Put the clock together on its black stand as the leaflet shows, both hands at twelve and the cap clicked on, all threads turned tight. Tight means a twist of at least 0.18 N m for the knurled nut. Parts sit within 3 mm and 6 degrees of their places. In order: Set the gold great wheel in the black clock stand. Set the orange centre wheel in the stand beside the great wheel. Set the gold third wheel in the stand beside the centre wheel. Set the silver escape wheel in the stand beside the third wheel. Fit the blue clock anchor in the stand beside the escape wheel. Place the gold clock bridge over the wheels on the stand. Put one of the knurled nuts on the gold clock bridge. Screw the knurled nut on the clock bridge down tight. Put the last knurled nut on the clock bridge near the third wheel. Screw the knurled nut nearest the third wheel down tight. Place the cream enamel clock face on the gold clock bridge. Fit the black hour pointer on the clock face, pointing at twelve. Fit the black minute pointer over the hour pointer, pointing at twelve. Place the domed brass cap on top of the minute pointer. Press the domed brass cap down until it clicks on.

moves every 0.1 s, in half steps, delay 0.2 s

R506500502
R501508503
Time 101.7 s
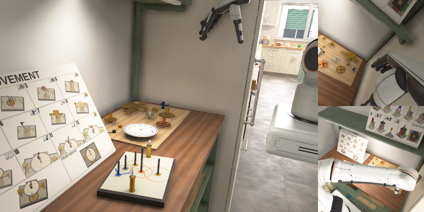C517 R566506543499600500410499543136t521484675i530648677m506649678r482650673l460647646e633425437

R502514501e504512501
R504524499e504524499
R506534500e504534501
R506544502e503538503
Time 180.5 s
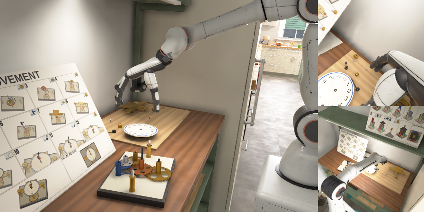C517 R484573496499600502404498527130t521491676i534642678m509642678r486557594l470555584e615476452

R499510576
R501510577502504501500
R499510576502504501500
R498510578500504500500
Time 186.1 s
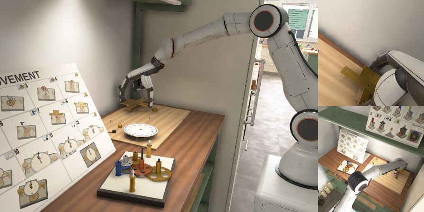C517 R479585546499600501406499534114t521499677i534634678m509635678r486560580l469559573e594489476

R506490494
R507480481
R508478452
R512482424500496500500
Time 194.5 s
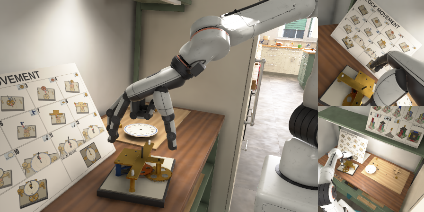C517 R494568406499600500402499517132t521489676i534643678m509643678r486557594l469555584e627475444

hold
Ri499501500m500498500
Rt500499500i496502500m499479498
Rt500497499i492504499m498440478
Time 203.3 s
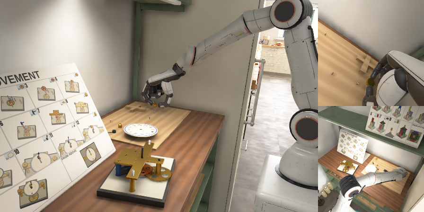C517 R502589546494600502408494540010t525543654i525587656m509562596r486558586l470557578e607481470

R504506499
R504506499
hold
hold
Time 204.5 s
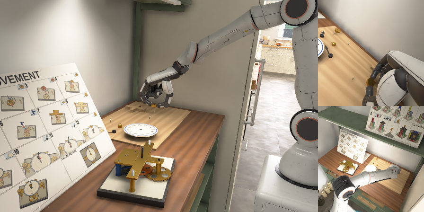C517 R500585527494600502402494519010t525543654i525587656m509562596r486558586l470557578e611479463

R494486377496460501500m500500499r499501498
R496486380496460499500t500504499m500500498r499501497l500501498
R496486380496460499500i500496499m500501497r500501497l501501498
R496484380496460499500m500501497r500501497l501501498
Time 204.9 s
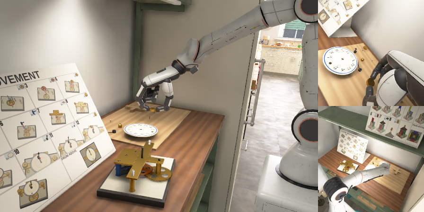C517 R498581500494600501401494490010t524543654i525587656m509562596r486559585l469557577e617476456

R496484378496460501500
R496484378496460501500m500500498l500500499
R494484377496460501500
R493482375496460499500
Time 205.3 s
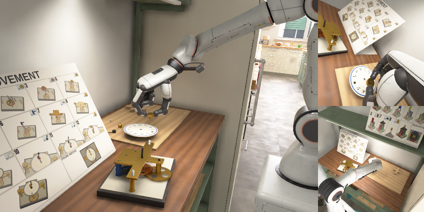C517 R497578474494600499408494462010t524544654i525587657m509563593r486560582l469558575e620476451

R495484375498460499500
R494484377497460501500
R494484379496460501500
R494482377496460499500
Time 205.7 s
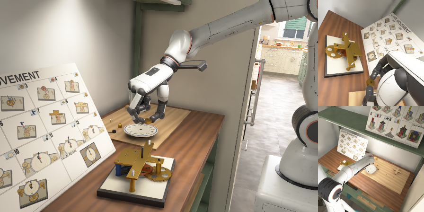C517 R495574447495600498423495436010t524544655i525587657m509563591r486560582l469558574e619476449

R494482377496460499500
R494484377496460501500
R494484379496460501500
R495484375496460501500
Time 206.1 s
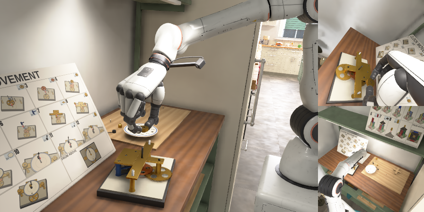C517 R493571420497600497445495416010t524544655i525587657m509563591r486560582l469558574e614476447

R494486377497460501500
R496496384497462501500
R496524414496472501500
R498550446496484499500
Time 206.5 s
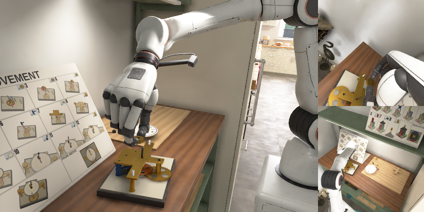C517 R491568394498600496473495404010t524544655i525587657m509563591r486560582l469558574e603479443

R500552477
R502536494
R504518501
hold
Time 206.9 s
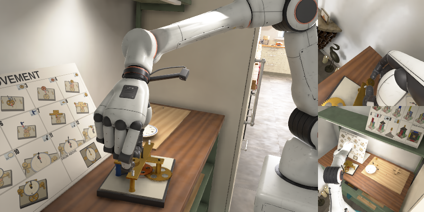C517 R490576383500600495483495401010t524544655i525587657m509563591r486560582l469558574e594483439

Rt500502499i500498499m500500502r500500501l501500501
R503500503499500502500m500499503r500500502l501499502
Rm500499504r500499503
Rl501499502
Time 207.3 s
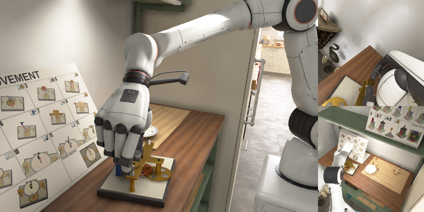C517 R490578383499600494483494402010t524544655i525587657m509563593r486559583l469558575e594483439

R503500503
R501502503498500499500
R501502503
hold
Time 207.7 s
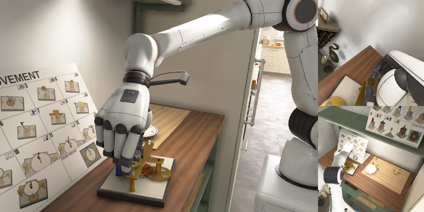C517 R490578384499600494483494402010t524543654i525587657m509562596r486559585l470557577e594483440

hold
hold
hold
R503498503
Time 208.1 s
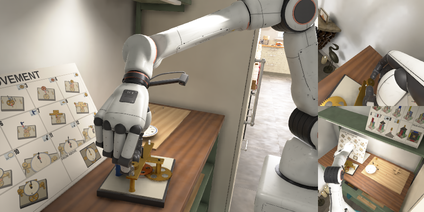C517 R490578384499600493483493402010t524543654i525587657m509562596r486559585l470557577e593483440

hold
R503498503
hold
hold
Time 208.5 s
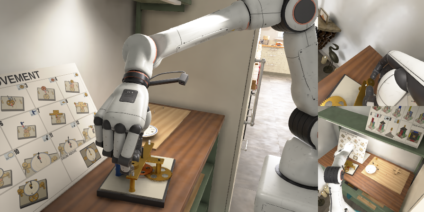C517 R490578384499600493483493402010t524543654i525587657m509562596r486559585l470557577e593483440

R506502502
R506504500
R504508499
R504510501
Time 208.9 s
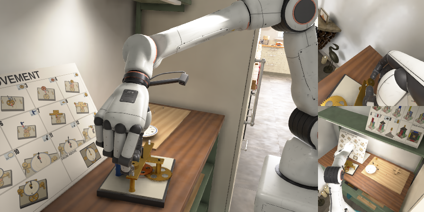C517 R490578384499600493483493402010t524543654i525587657m509562596r486559585l470557577e593483440

R504512501
R504512501
R504508501
hold
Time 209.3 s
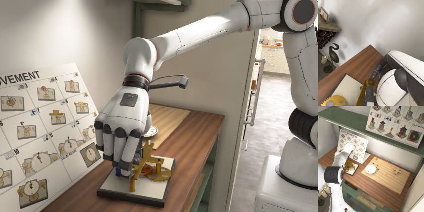C517 R490581384499600493483493402010t524543654i525587657m509562596r486559585l470557577e593483440

hold
R503502503500520500500
R503502503498542499500i501497499
R505498504497560501500
